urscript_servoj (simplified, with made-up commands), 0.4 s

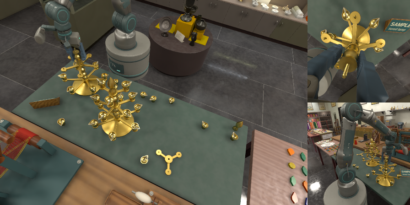R joints 4 9 120 1 51 139, 451 -27 230, 0 1 -100, 60 -80 0, 44. Torso joints 158. Base. Camera 874 710 878, -53 -26 -81, -54 84 9
servoj([0.0678, 0.1501, 2.0866, 0.0093, 0.8988, 2.4307])
rq_move(130)
set_torso([0.158])
set_base([0.000, 0.000, 0.0000])

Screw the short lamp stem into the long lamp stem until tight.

servoj([0.0271, 0.1636, 2.0667, 0.0101, 0.9016, 1.4890])
